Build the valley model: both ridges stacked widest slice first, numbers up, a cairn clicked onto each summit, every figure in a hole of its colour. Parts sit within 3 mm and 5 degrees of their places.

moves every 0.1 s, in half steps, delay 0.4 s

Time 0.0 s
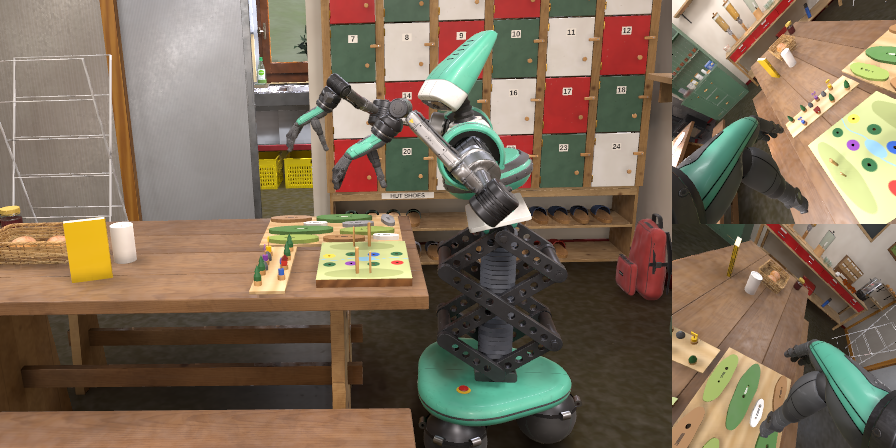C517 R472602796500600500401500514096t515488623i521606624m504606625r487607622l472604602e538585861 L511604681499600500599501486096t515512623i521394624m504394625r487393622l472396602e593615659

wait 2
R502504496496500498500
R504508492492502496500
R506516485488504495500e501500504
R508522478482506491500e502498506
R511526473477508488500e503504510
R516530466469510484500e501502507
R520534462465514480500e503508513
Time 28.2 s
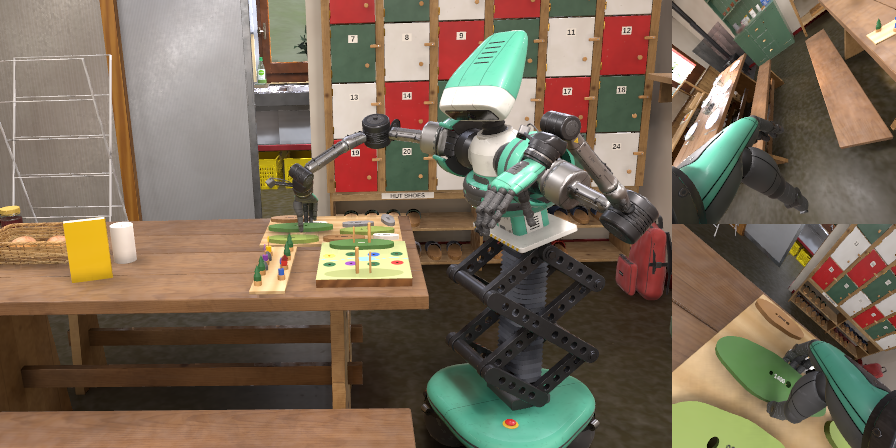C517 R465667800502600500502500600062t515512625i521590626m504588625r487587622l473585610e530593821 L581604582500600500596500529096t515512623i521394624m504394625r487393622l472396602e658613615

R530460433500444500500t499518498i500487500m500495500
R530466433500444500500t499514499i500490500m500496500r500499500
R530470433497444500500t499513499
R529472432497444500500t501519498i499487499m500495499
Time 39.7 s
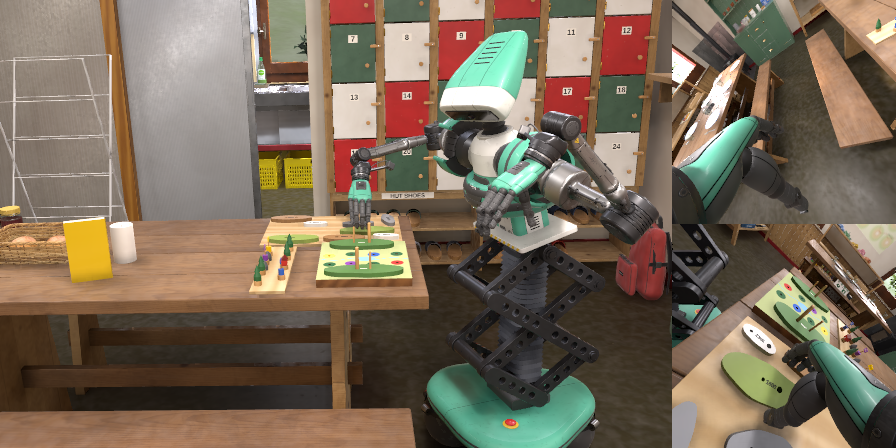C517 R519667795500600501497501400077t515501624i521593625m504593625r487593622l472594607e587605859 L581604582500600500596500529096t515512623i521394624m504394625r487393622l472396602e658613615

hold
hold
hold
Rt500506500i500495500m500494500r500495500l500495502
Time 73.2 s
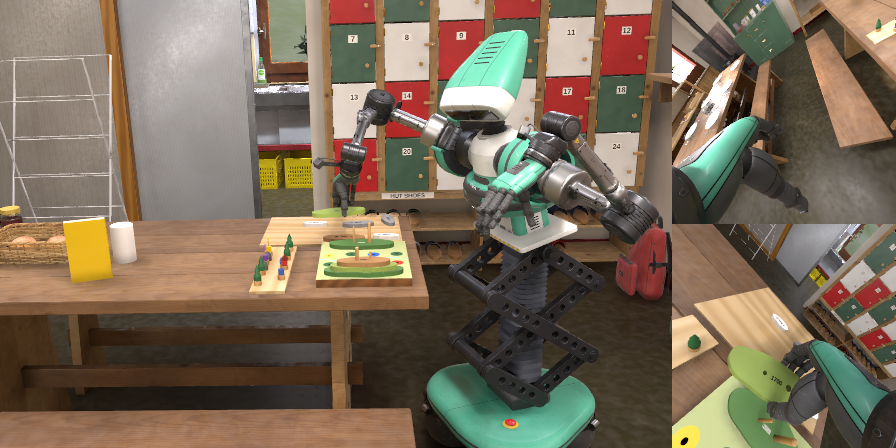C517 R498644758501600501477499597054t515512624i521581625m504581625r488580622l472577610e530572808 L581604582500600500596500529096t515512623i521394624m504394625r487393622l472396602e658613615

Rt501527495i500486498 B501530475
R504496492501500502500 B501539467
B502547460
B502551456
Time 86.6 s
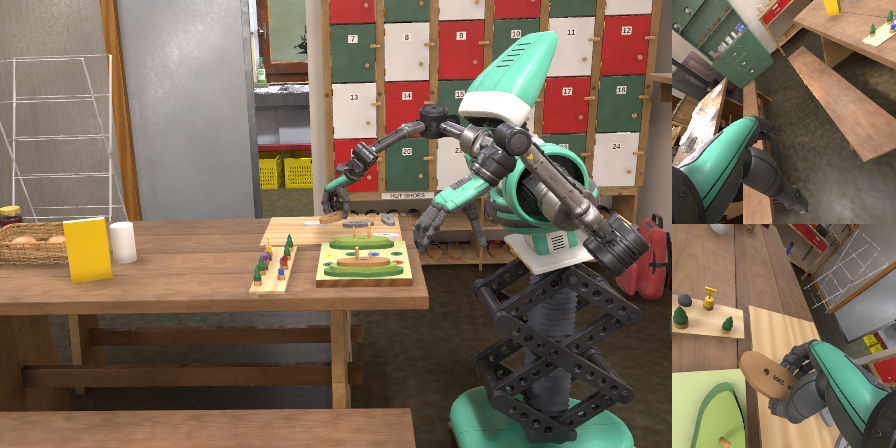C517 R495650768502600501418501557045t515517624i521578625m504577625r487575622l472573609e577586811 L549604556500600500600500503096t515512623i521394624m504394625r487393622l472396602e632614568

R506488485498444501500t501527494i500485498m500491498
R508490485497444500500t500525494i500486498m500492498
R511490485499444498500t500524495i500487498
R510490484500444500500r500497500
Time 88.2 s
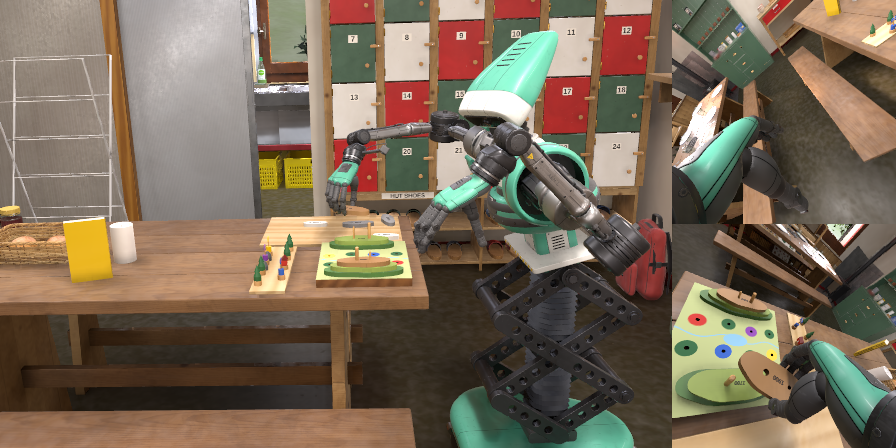C517 R504642753501600501452501412045t515517624i521577625m504576625r487574622l472573609e585591816 L549604556500600500600500503096t515512623i521394624m504394625r487393622l472396602e632613568

R509518495500484500500
R504512499500494500500t501525494i499487498m500492498
hold
R500500500
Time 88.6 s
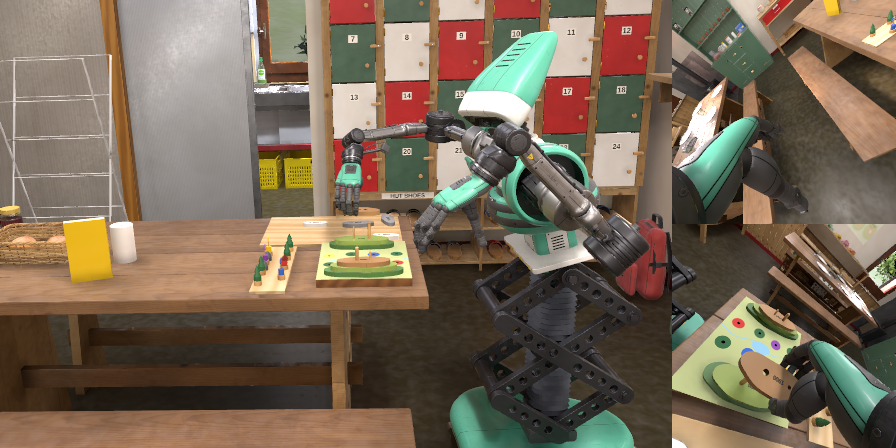C517 R510642749501600500492500400045t515516624i521577626m504576625r487574622l472573609e580591814 L549604556500600500600500503096t515512623i521394624m504394625r487393622l472396602e632613568

Rm501492498
hold
hold
hold
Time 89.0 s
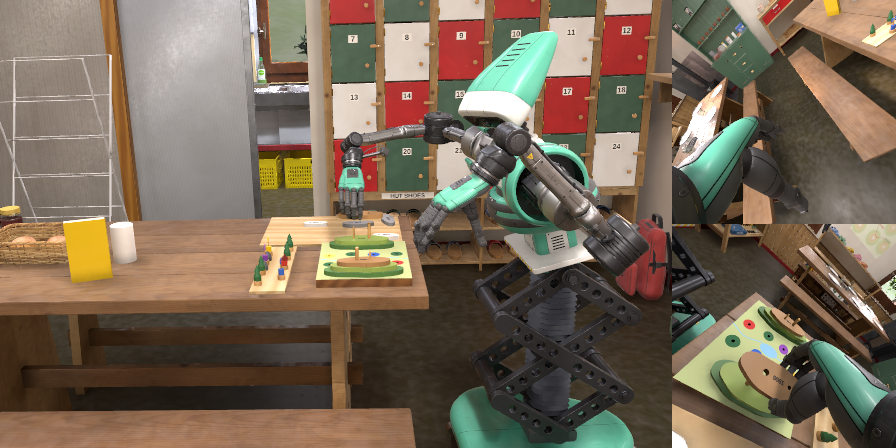C517 R511645749501600500497500400045t515516624i521577626m503576625r487574622l472573609e580591813 L549604556500600500600500503096t515512623i521394624m504394625r487393622l472396602e632613568

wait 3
R503502500
R503506500500498500500
R501510502
R500510500501498502500
R501510502
R503510500
R501510502
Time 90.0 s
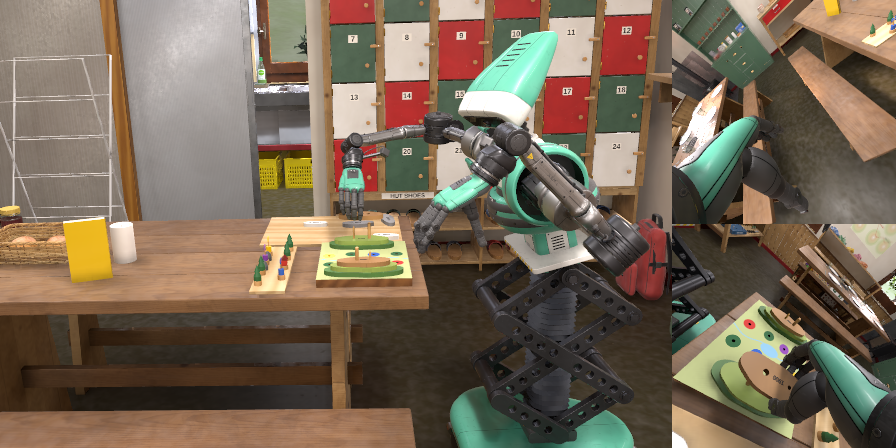C517 R511646749501600500497500400045t515516624i521577626m504576625r487574622l472573609e580591813 L549604556500600500600500503096t515512623i521394624m504394625r487393622l472396602e632613568

R500510500
R500510500
R500510500
R500510500
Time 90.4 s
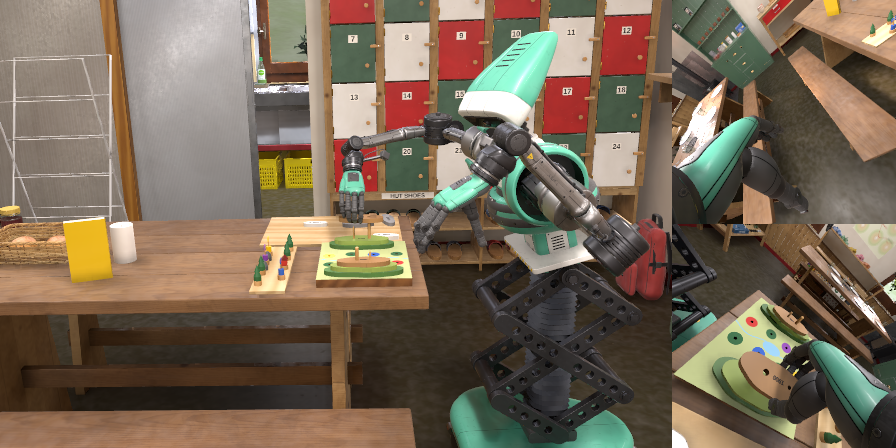C517 R511648749501600501498501400045t515516624i521577626m504576625r487574622l472573609e580592814 L549604556500600500600500503096t515512623i521394624m504394625r487393622l472396602e632613568

R500510500
R500510500
R500510500
R500508500
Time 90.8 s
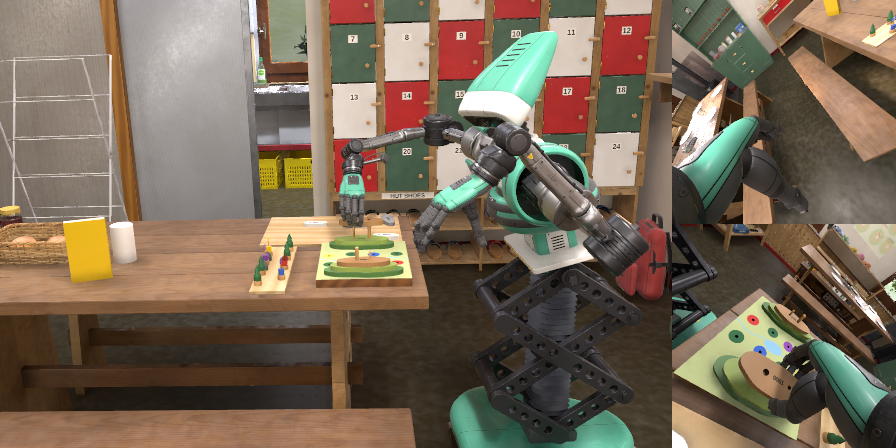C517 R511651749501600501498501400045t515516624i521577626m504576625r487574622l472573609e580593814 L549604556500600500600500503096t515512623i521394624m504394625r487393622l472396602e632613568

R500504500
hold
R500500500
hold
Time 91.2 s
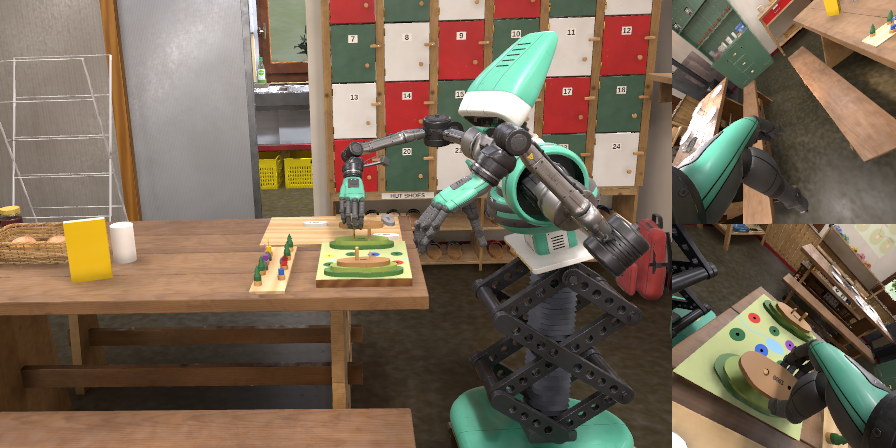C517 R511653749501600501498501400045t515516624i521577626m504576625r487574622l472573609e580593814 L549604556500600500600500503096t515512623i521394624m504394625r487393622l472396602e632613568

hold
R500512500t500526494i500486498
R500524500
R500530500
R500528500e495498497
R500524500e495498497
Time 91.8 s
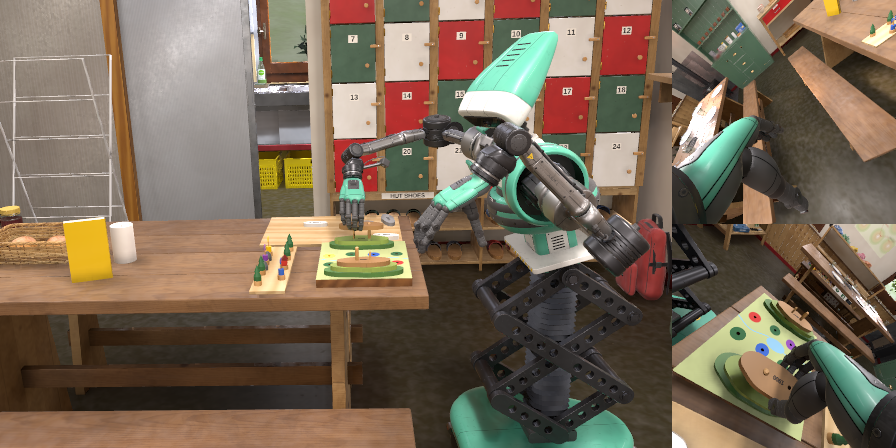C517 R511653749501600501498501400045t515516624i521577626m504576625r487574622l472573609e580594814 L549604556500600500600500503096t515512623i521394624m504394625r487393622l472396602e632613568

R500516500
hold
hold
Rt499525495m500492498
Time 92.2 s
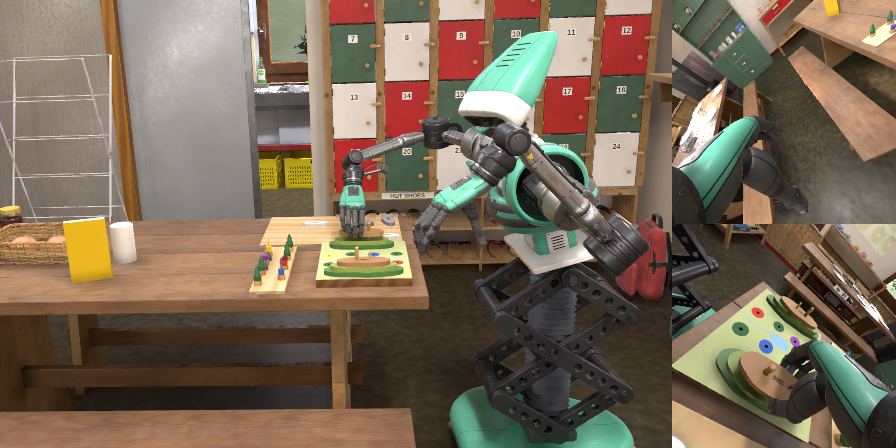C517 R511660749501600501498501400045t515517624i521577626m504576625r487574622l472573609e579594813 L549604556500600500600500503096t515512623i521394624m504394625r487393622l472396602e632613568

R500500500
Rt499519496i500490498m500494498r500498500
Rt500507499i500497499m500498499r500499500
Rt501500500i500501500m500501500r500501500l500501500
Rt500499500i500501500m500501500r500501500l500502500
Rt500499500i500502500m500502500r500502500l500503500
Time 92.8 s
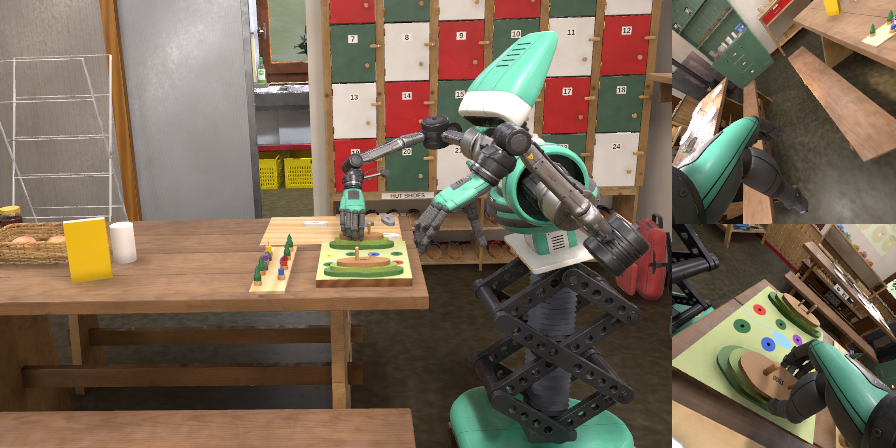C517 R511662749501600501498501400048t515515624i521578625m504577625r487575622l472573609e578595813 L549604556500600500600500503096t515512623i521394624m504394625r487393622l472396602e632613568

Rt500498500i500502500m500502500r500503500l500503500
Rt500494500i500505500m500505500r500507500l500507500
Rm500505500r500507500l500511500
Rt500497500i500502500
hold
R500498500t500501500r500501500
R500488500
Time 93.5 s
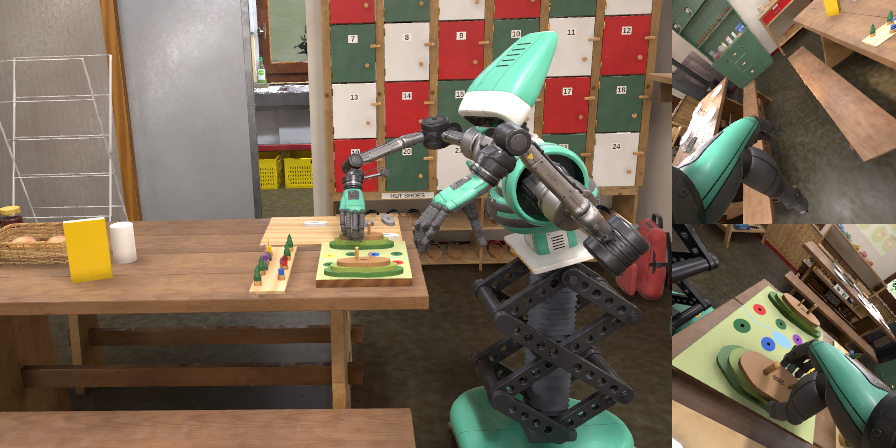C517 R511662749501600501498501400058t515510624i521583625m504582625r487582622l472582609e578595813 L549604556500600500600500503096t515512623i521394624m504394625r487393622l472396602e632613568

R500472500
R501452502
R503440500
R502448499
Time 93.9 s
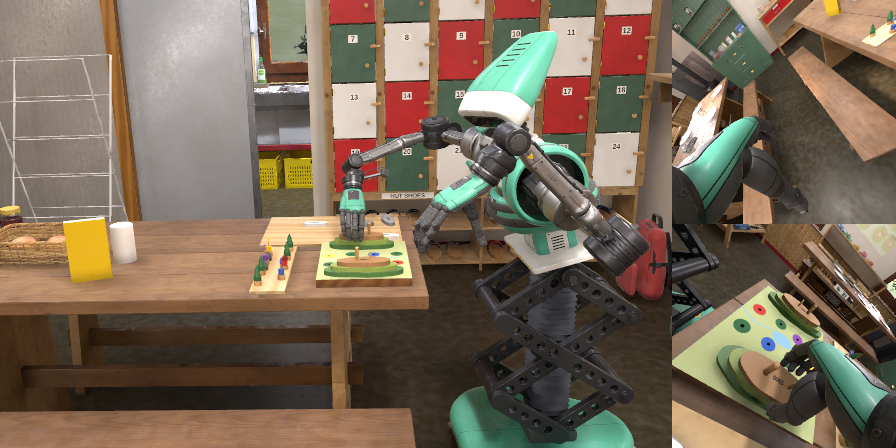C517 R511661749501600501498501400059t515510624i521584625m504584625r487584622l472587609e579595813 L549604556500600500600500503096t515512623i521394624m504394625r487393622l472396602e632613568

R500466500
R500482500
hold
hold
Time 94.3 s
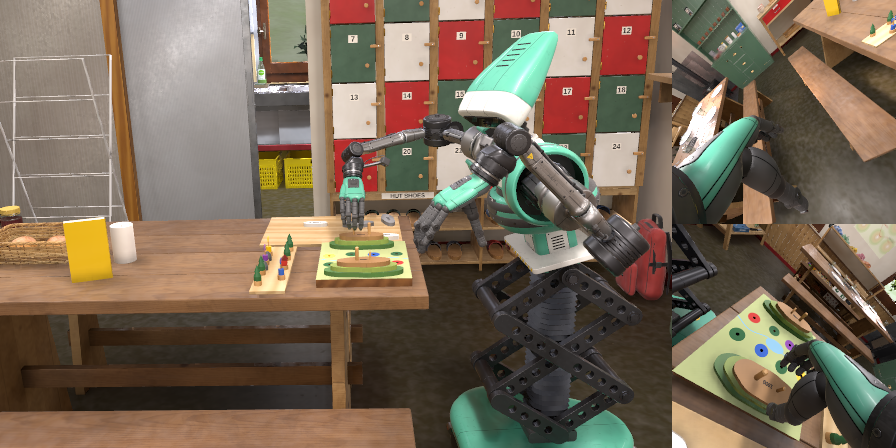C517 R511651749500600501498501400059t515510624i521584625m504584625r487584622l472587609e580593814 L549604556500600500600500503096t515512623i521394624m504394625r487393622l472396602e632613568

hold
Rt500499500i500501500
Rt500495501i500507501m501504501r500494498l501498500
Rt500487501i501515501m501511501r501473488l503482500
Rt500482499i502516500m502518500r502461469l506459486
Rt500484497i502513497m502518499r503465455l506455461
Ri501507498r502484459l503474454
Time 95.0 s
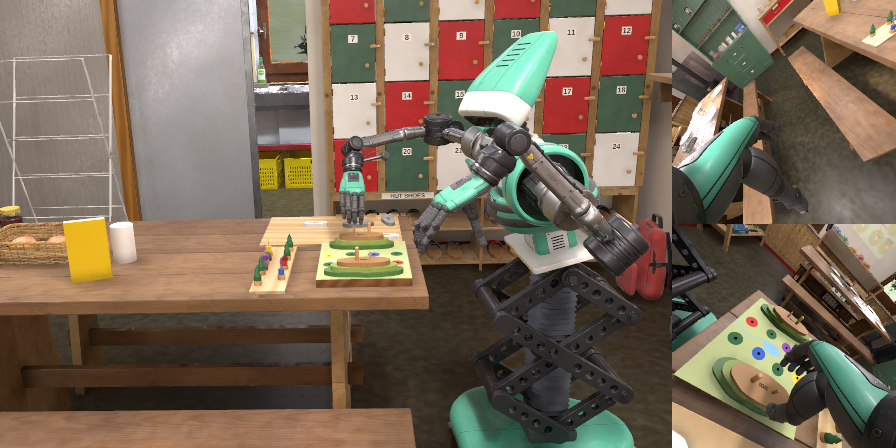C517 R511648749501600501498501400062t515508625i521586626m504585625r487583621l472586609e580592814 L549604556500600500600500503096t515512623i521394624m504394625r487393622l472396602e632613568

hold
Rl500501490
Rl501500498
Rr500500499l501500498
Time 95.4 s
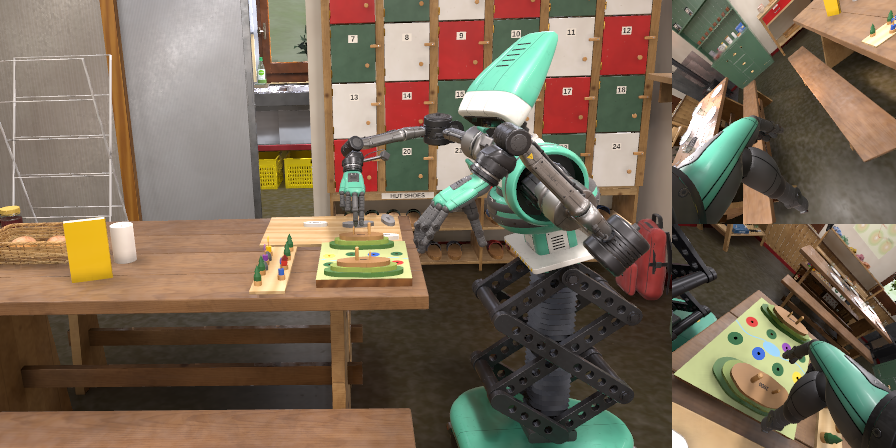C517 R511648749501600501498501400096t515490624i523601626m506603626r490541582l479539582e580592814 L549604556500600500600500503096t515512623i521394624m504394625r487393622l472396602e632613568

Rr500500499
hold
R502494506500502500500t500511502i500496501m500495500l500500499
R506486516500508500500t500517502i500490501m500490500
R512474537500518500500t500517501i500488500m500488500
R524460563500534500500t500513500i500489500m500488500
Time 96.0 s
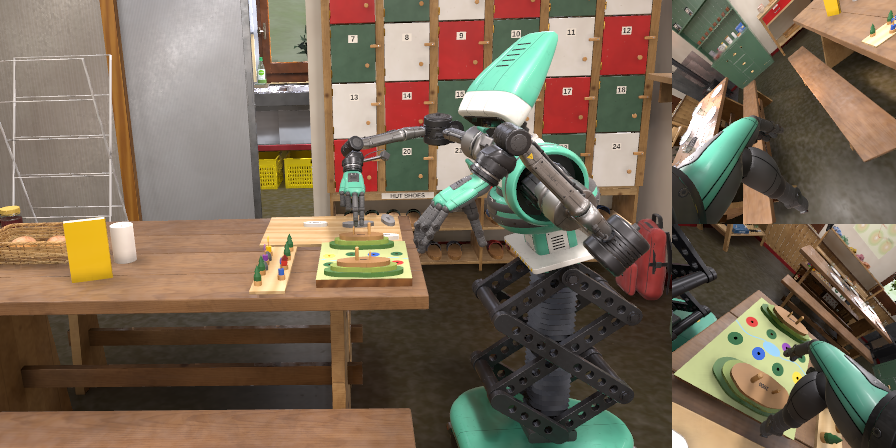C517 R511648749501600501498501400096t515488623i523605624m506606625r490540566l479539561e580592814 L549604556500600500600500503096t515512623i521394624m504394625r487393622l472396602e632613568

R532454585500546500500t500510500i500489500m500488500
R535462598500552500500i500488500m500488500
R536476603500554500500t500510500i500497500m500497500r500500499l500501499
R538488604500556500500t500501500i501500500m500499500r500500499
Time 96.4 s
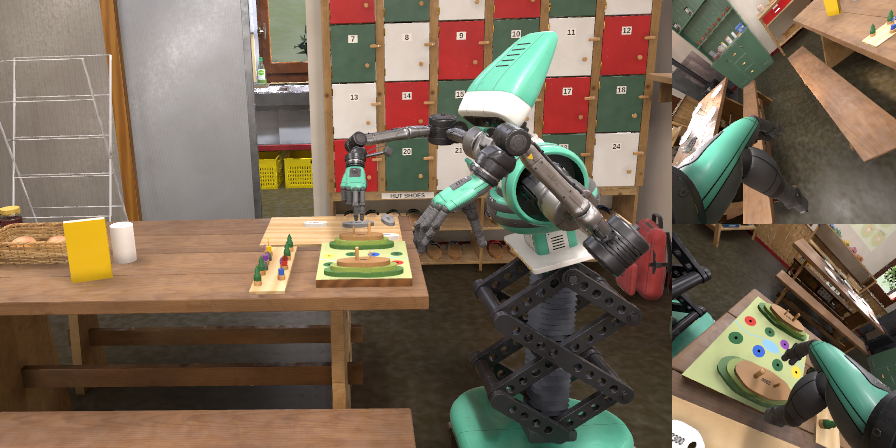C517 R514643757501600501484501401071t515506624i523592625m506593625r490540566l479539560e589594818 L549604556500600500600500503096t515512623i521394624m504394625r487393622l472396602e632613568

R538496604502556499500i500499500m500499500r499500500e593548502
R538500604502556499500t501512498i500490499m500491499r500500499l500500499e583550496
R536506605500554500500t500499500i500499500m500499500r500500501l500500501e578546490
R538516607500556500500i500499500m500499500e575542484
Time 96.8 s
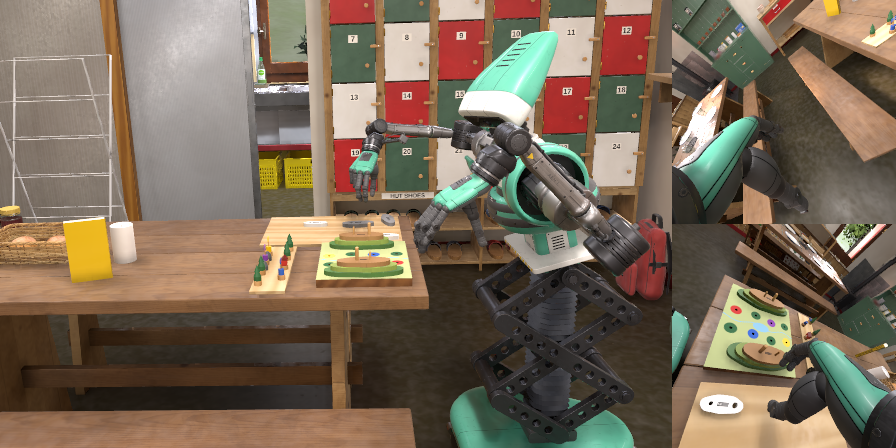C517 R522637779500600501446501416054t515516624i523584625m506585625r490540566l479539559e611602823 L549604556500600500600500503096t515512623i521394624m504394625r487393622l472396602e632613568

R538530604500556500500r500500501e567534480
R534550599502552499500e566526479
R530572592502548499500e557522478
R526590577502542499500e547520479
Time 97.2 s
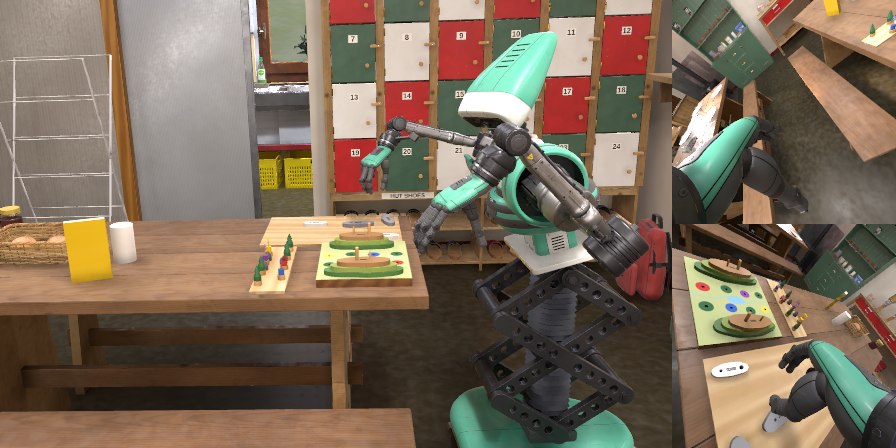C517 R529638798500600501419501441047t515519624i524580625m506581625r490540566l478539559e625610822 L549604556500600500600500503096t515512623i521394624m504394625r487393622l472396602e632614568

R519590557500530500500
R511568532501516502500
R504544515503508500500
R500520503
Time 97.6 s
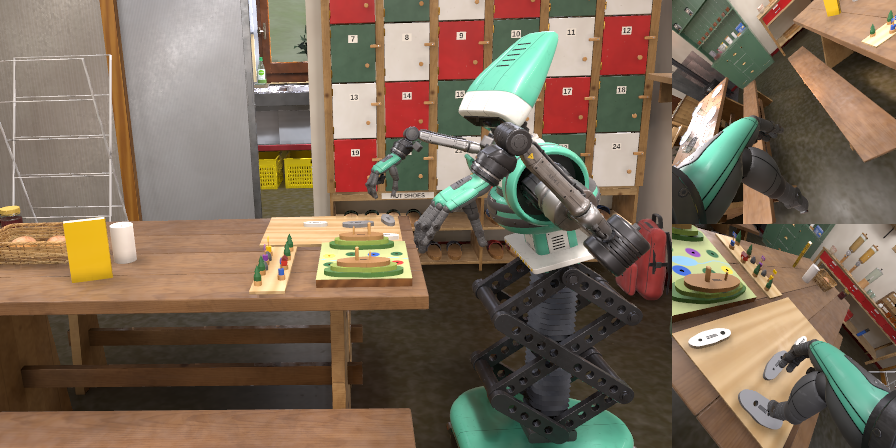C517 R537650819501600500403501475052t515513624i524580625m506581625r490540566l478539560e639616817 L549604556500600500600500503096t515512623i521394624m504394625r487393622l472396602e632613568

hold
hold
hold
hold
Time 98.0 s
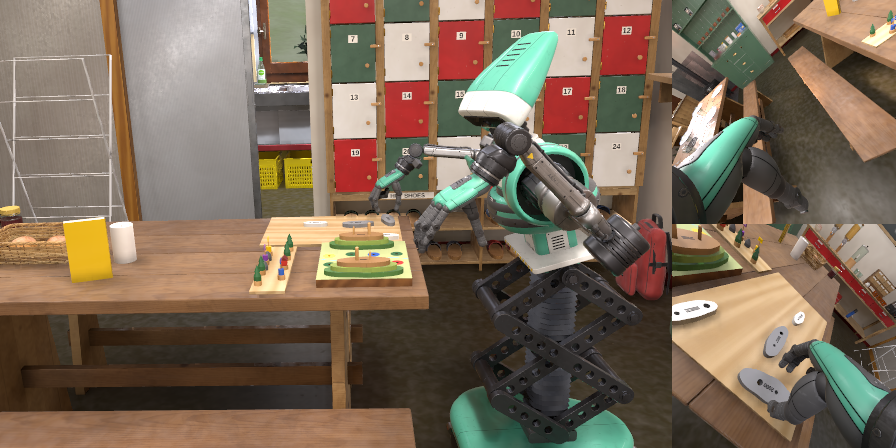C517 R539663825501600501401501487052t515513624i524580625m506581625r490540566l478539560e644618815 L549604556500600500600500503096t515512623i521394624m504394625r487393622l472396602e632613568

hold
R502510499
R504522499
R504528499502500499500
R504526499
R502522499e500510497
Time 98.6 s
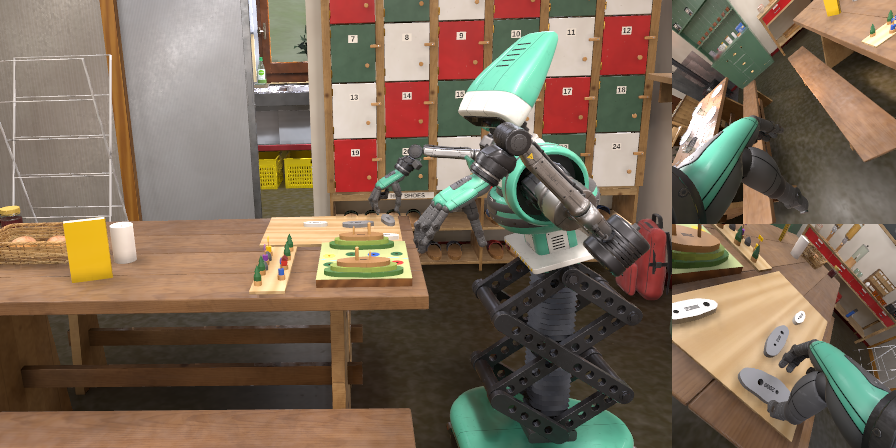C517 R539664825501600501401501487052t515513624i524580625m506581625r490540566l478539560e644618815 L549604556500600500600500503096t515512623i521394624m504394625r487393622l472396602e632613568

R501518502e500510497
R500512500
R500504500
hold
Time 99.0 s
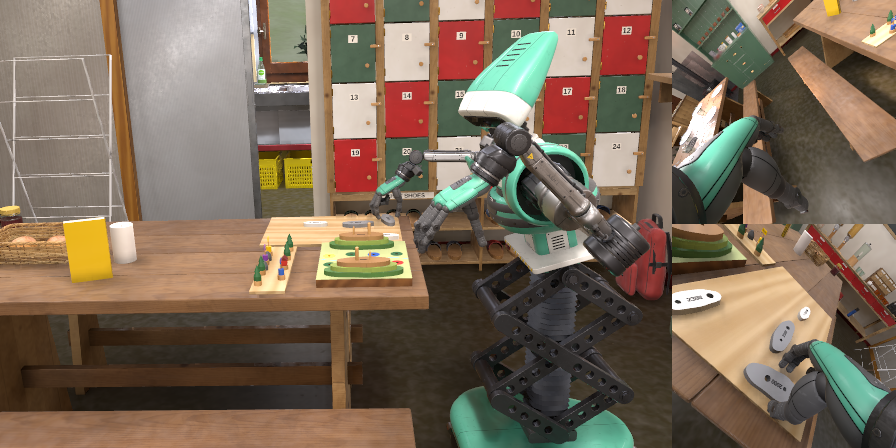C517 R540669825502600502401502487052t515513624i524580625m506581625r490540566l478539560e645618815 L549604556500600500600500503096t515512623i521394624m504394625r487393622l472396602e632613568

hold
Rt500506500i500495500m500495500
Rt500511500i500489500m500489500
Rt500505500i500498500m500498500l501500499
Rt501518496i499493498m500493498r500500498l501500498
Rt503532490i499487496m500487495r500500497l501500497
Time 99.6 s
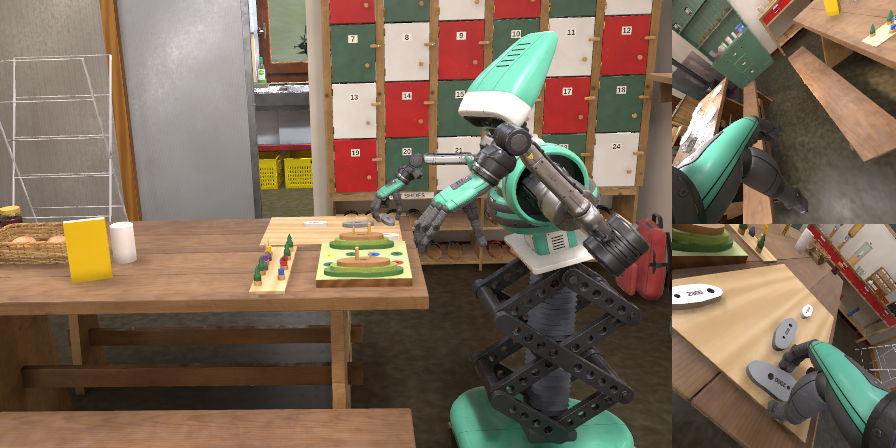C517 R540671825502600502401502487052t515513624i524580625m506581625r490540566l478539560e645619814 L549604556500600500600500503096t515512623i521394624m504394625r487393622l472396602e632613568

Rt504539485i498480495m499480493r500500497
R499490498r500500497l501500497
R499472496500502500500t504538485i498478495m499478493r500500497
R492454481500512500500r500500497l500500498
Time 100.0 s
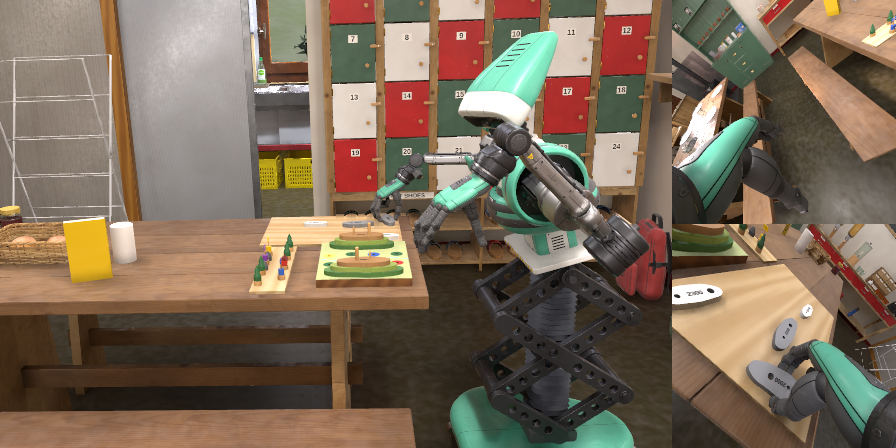C517 R540671825502600502401502487038t515522624i523574625m506575625r490540565l479539559e645619814 L549604556500600500600500503096t515512623i521394624m504394625r487393622l472396602e632613568

R477442454499528498500r500500497l500500498
R465438430499542498500t504536486i498481495m500481493l500500498e473486515
R458442415500550500500t503533488i498483495m500483494r500501497l500501498e457486520
R457448408500552500500t502530490i498485496m499485495l500501498e434476527
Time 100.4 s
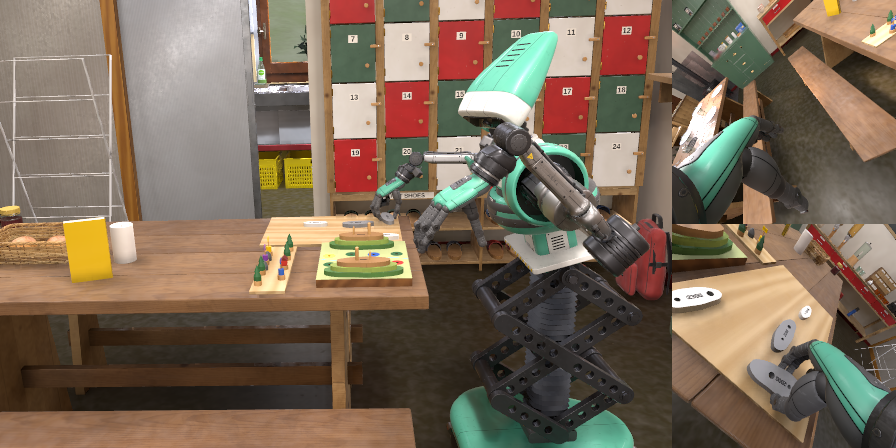C517 R539667824502600502401502489036t515523624i524573625m506575625r490540561l479540555e645618815 L549604556500600500600500503096t515512623i521394624m504394625r487393622l472396602e632613568

R456456404500554500500t502527492i498486497l500501498e412464532
R458462400500556500500t502526492i498487497m499486496r500501499e383454528
R459464396500556500500i499487497m500487496l500501499
R461472392500556500500r500501499
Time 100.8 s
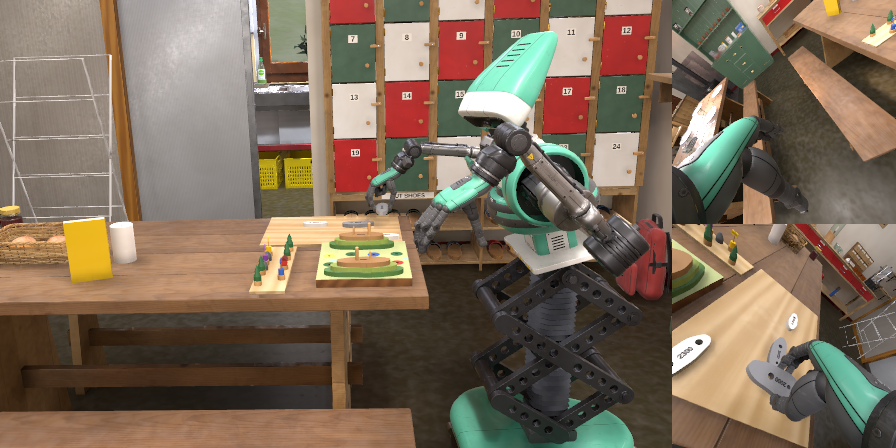C517 R533656811502600501401502515036t515522624i524573625m507574625r490540559l479540553e639615817 L549604556500600500600500503096t515512623i521394624m504394625r487393622l472396602e632613568

R462476386500554500500t503528492i499486497m500486496r499501499
R466480382500552500500t503530490i498485496m499484495r499501499
R469484379500550500500e338428425
R472488377500548500500e354438403
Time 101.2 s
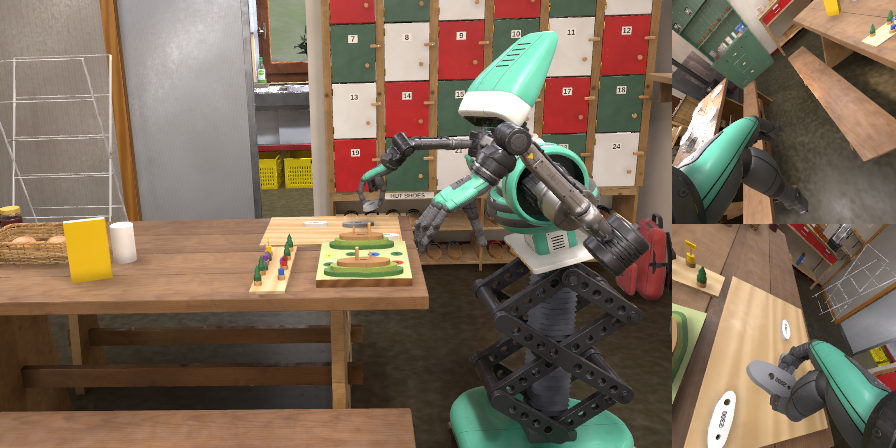C517 R522647787502600502418501557037t515522624i524573625m506574625r490541557l478541551e607601823 L549604557500600500600500503096t515512623i521394624m504394625r487393622l472396602e632613568

R478492375497546500500t503532489i499484496r500501500e373448390
R483496374497542500500m500484494e397438375 Le503498500
R487496375500538500500e421424360
R491494374500536500500e442430353
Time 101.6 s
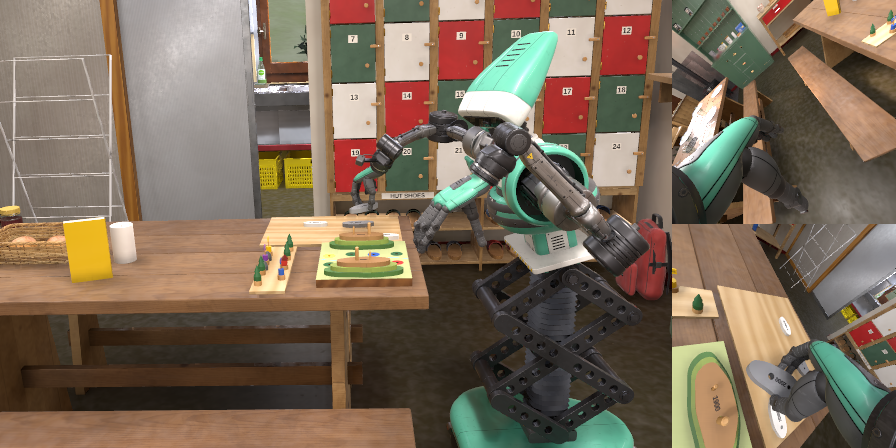C517 R516643765502600502442500581037t515522624i523573625m506574625r490542556l478542551e580589813 L549604556500600500600500503096t515512623i521394624m504394625r487393622l472396602e632613568

R497494375500532500500e460448356
R500494375498528501500e471470363
R504500377498526501500e482486366
R506500377498522501500e488502374
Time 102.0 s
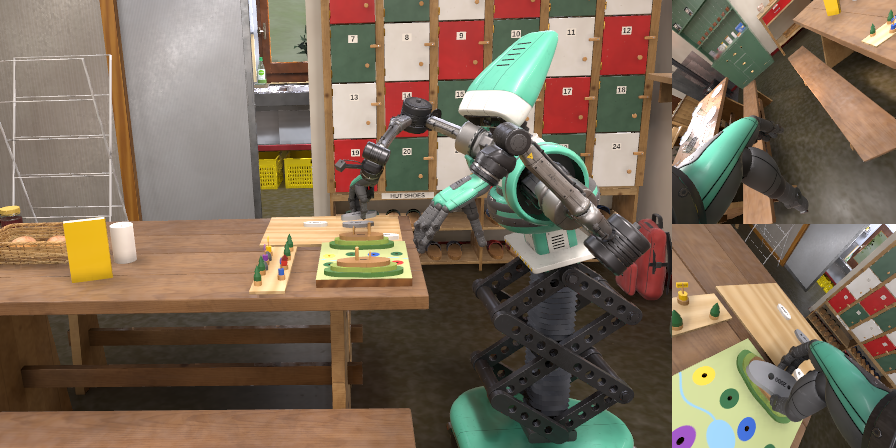C517 R511642735502600501474499597036t515522624i524572625m506574625r490543556l478542551e554572778 L549604556500600500600500503096t515512623i521394624m504394625r487393622l472396602e632613568

R510500382500518500500
R512506406497512500500e488538421
R509518445497506500500e485546463
R502518480t503531490m499484495e487534487
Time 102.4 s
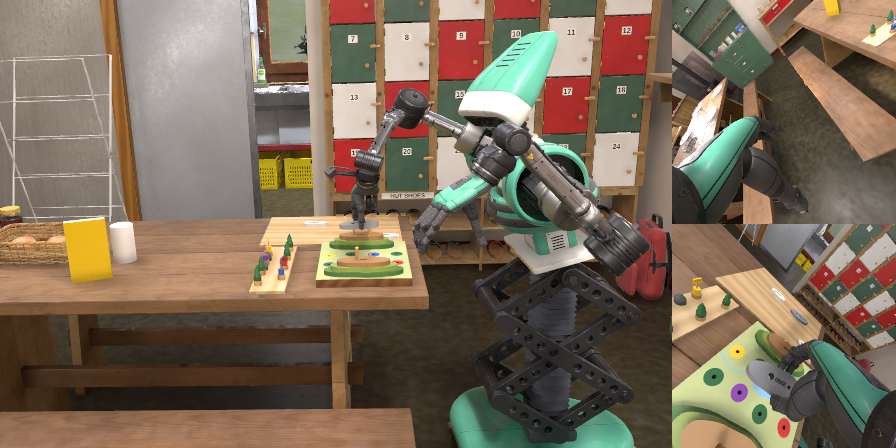C517 R511642708501600501495499600036t515522624i524572625m506574625r490543556l478542551e549568749 L549604556500600500600500503096t515512623i521394624m504394625r487393622l472396602e632613568

R499510496e496514498
Re497504500
hold
hold
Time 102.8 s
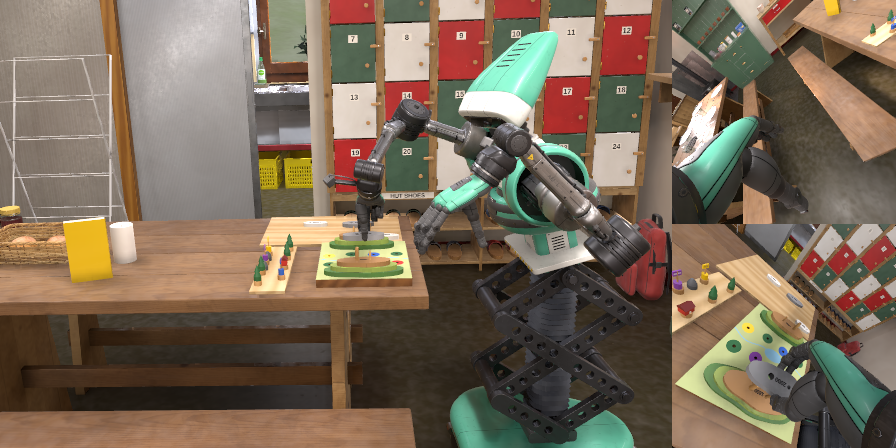C517 R513644691502600501504499600036t515522624i524572625m506574625r490543556l478542551e547576738 L549604556500600500600500503096t515512623i521394624m504394625r487393622l472396602e632613568

hold
hold
hold
Rt503530490i498485496m500485495
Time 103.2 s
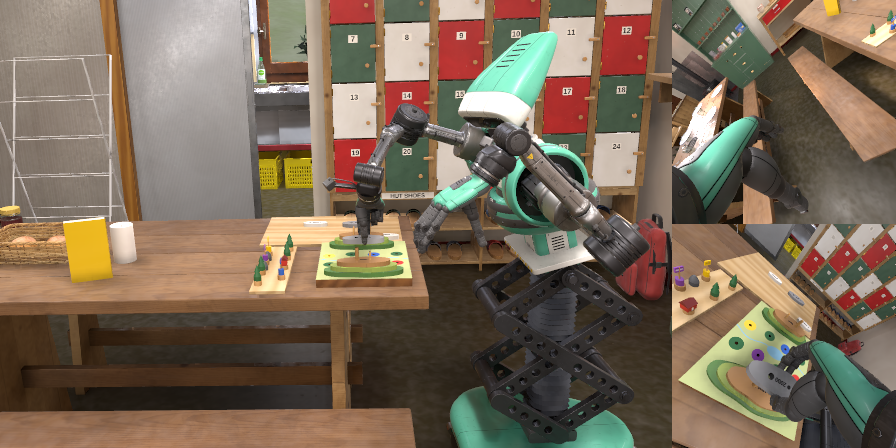C517 R513645691501600501503499600037t515522624i524572625m506574625r490543556l478542551e547576738 L549604556500600500600500503096t515512623i521394624m504394625r487393622l472396602e632614568

R500504500500502500500e496512501
R500506500e492520499
R500508500501502502500e493520501
R500510500
R499510498500502500500
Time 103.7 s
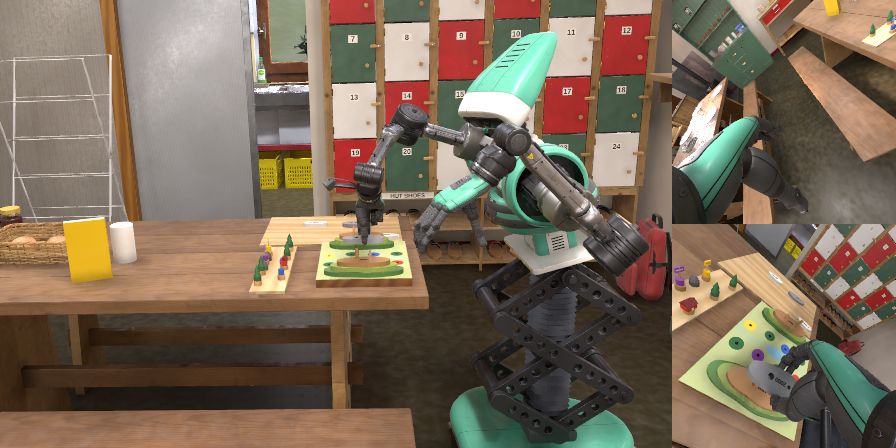C517 R513645691501600500503499600037t515522624i524572625m506574625r490543556l478542551e547577738 L549604556500600500600500503096t515512623i521394624m504394625r487393622l472396602e632613568

R500510500t504531490
R503510500e496514501
R500510500e494518500
R500510500
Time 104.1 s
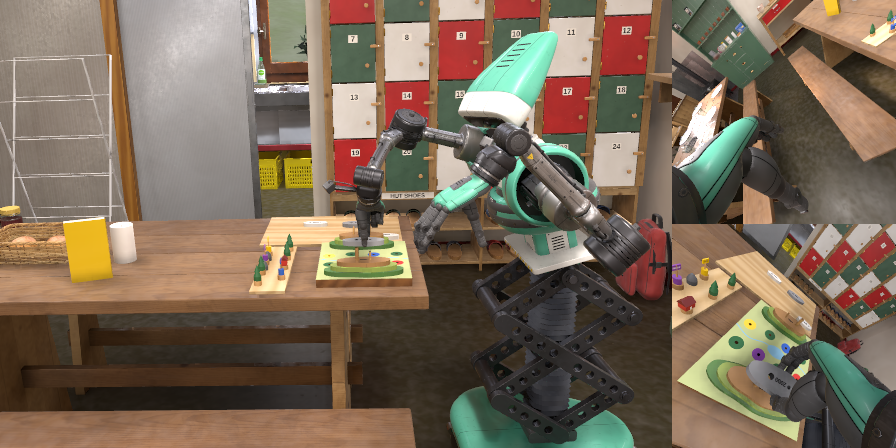C517 R513647691501600501505499600037t515522624i524572625m507574625r490543556l478542551e546580738 L549604556500600500600500503096t515512623i521394624m504394625r487393622l472396602e632613568

R500510500
R498510501
R500510500
R500510500
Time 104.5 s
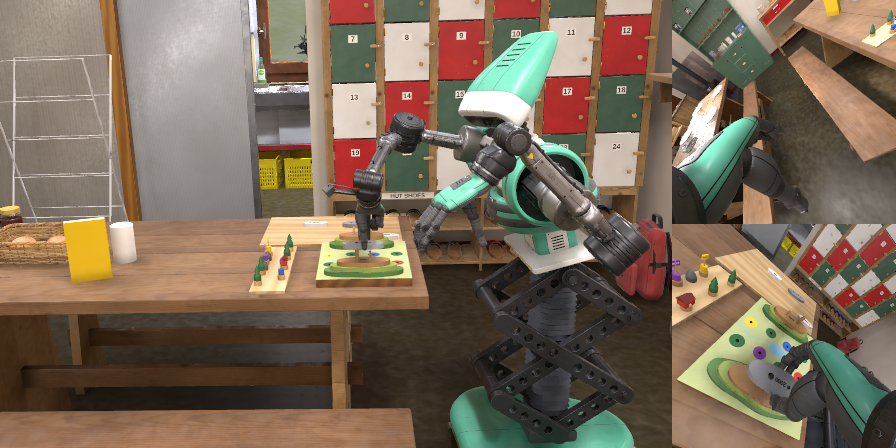C517 R513649691501600501505499600037t515522624i524572625m507574625r490543556l478542551e545582738 L549604556500600500600500503096t515512623i521394624m504394625r487393622l472396602e632613568

R500510500
R500510500
R500510500e496514498
R500510500e497514503
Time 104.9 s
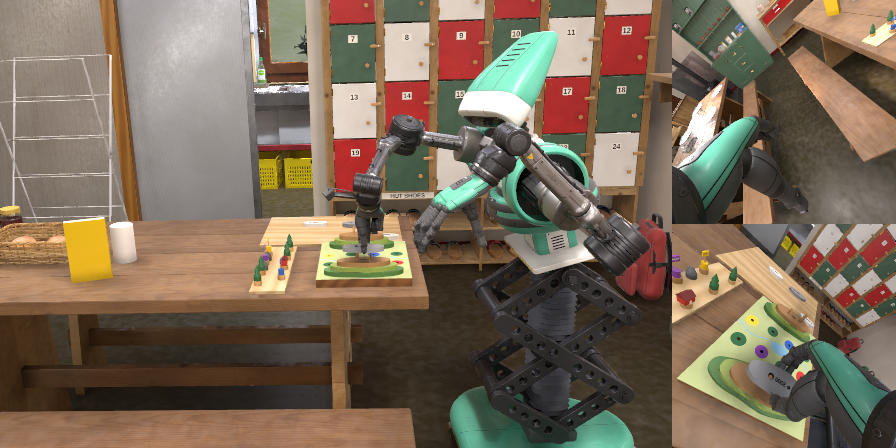C517 R513651691501600501505499600037t515522624i524572625m507574625r490543556l478542551e545584738 L549604556500600500600500503096t515512623i521394624m504394625r487393622l472396602e632613568

R501510502
R500508500
R500510500
R500510500
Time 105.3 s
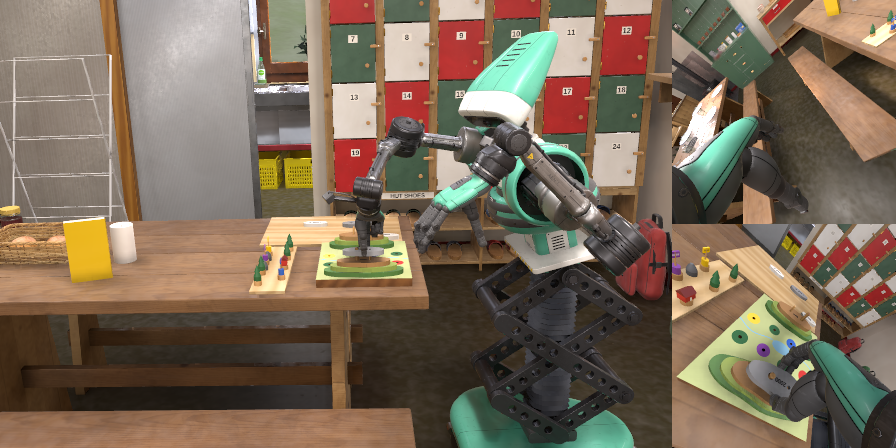C517 R513654691501600501505499600037t515522624i524572625m507574625r490543556l478542551e544586738 L549604556500600500600500503096t515512623i521394624m504394625r487393622l472396602e632613568

R500510500
R500506500
R500504500
hold
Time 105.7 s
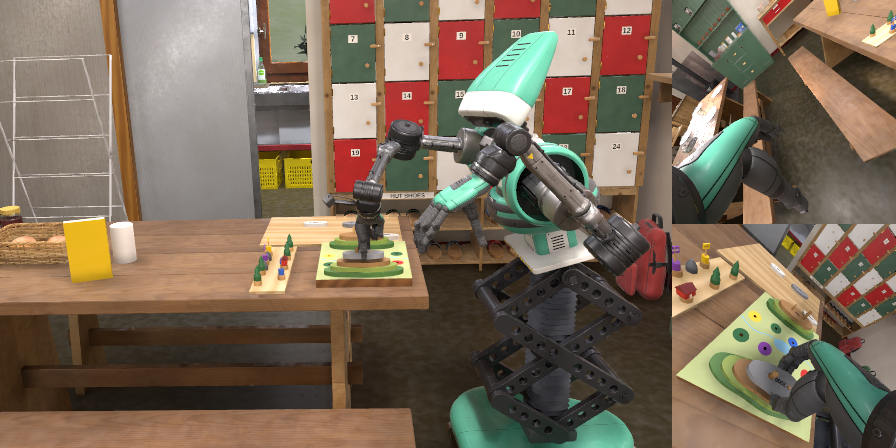C517 R513656691501600501505499600037t515522624i524572625m507574625r490543556l478542551e544587738 L549604556500600500600500503096t515512623i521394624m504394625r487393622l472396602e632613568

hold
hold
Rt501516497i499492499m500492498
Rt500499500i500499500m500499500
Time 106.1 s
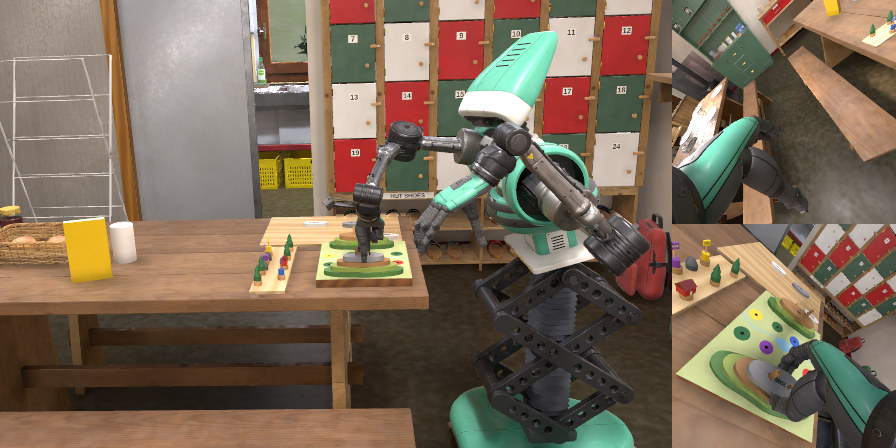C517 R513658691501600501505499600037t515522624i524572625m507574625r490543556l478542551e544588738 L549604556500600500600500503096t515512623i521394624m504394625r487393622l472396602e632613568

Ri500501500m500501500
Rt500499500i500502500m500502500
R500500500t500499500i500502500m500502500
Rt500498500i500503500m500502500
Rt500493500i500506500m500506500r500498503l501498502
Rt500494500i500505500m500504500r500497504l501497503
Rt500496500i500502500m500502500r500498506l500499504
Rt500499500m500499500l500499503
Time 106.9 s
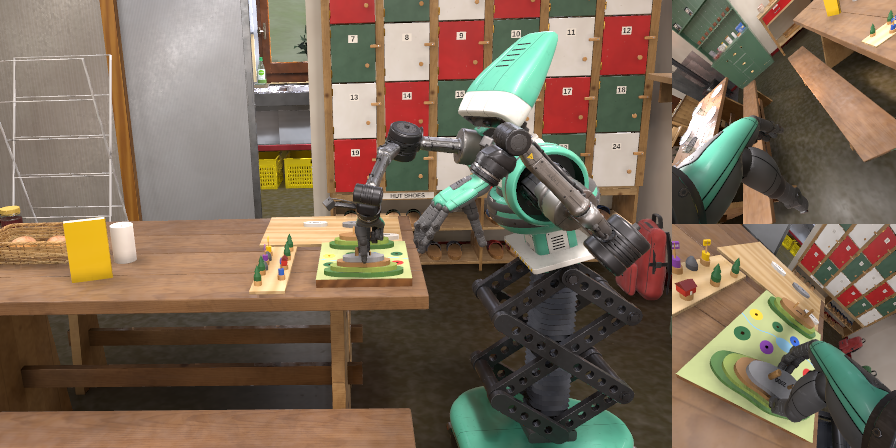C517 R513658691501600501505499600042t515519624i524575625m507577625r490543556l478542551e544588738 L549604556500600500600500503096t515512623i521394624m504394625r487393622l472396602e632613568

R501490502
R501470502r500500502l501500502e503480500
R501446517t500501500r500500502l501500502e509448511
R500426544501498502500r500500502e517416530
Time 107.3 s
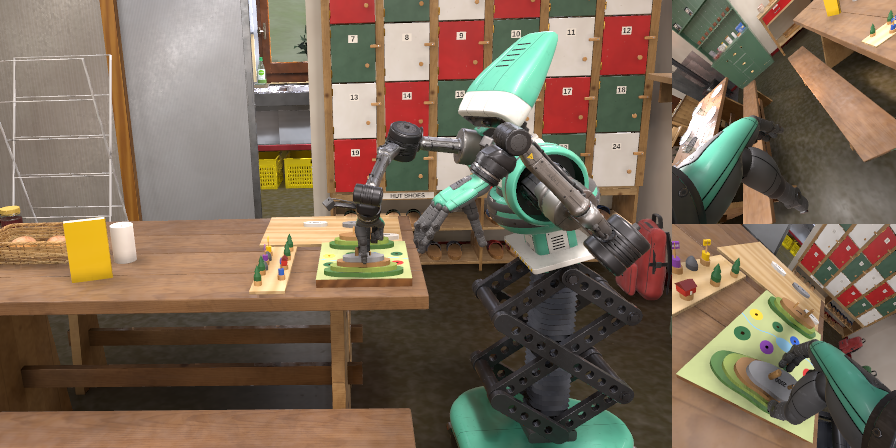C517 R513658691501600501505499600053t515513624i524580625m507581625r490540560l479539554e544588738 L549604556500600500600500503096t515512623i521394624m504394625r487393622l472396602e632613568

R501426575r500500502l500500502e527404553
R502442602500498497500r500500502e527424582
R501458619500496497500l500500502e530440595
R500474628e538450601
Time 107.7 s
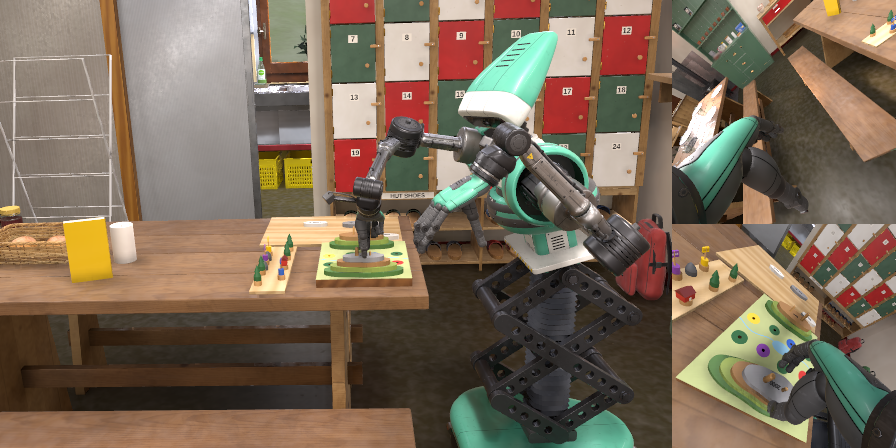C517 R513650693501600501505499600052t515513624i524580625m507580625r490540564l479539557e546578742 L549604556500600500600500503096t515512623i521394624m504394625r487393622l472396602e632613568

R501482629500496500500e541466604
R503488628e541486604
R501492629502496499500e544498602
R500498631502496499500e546514605
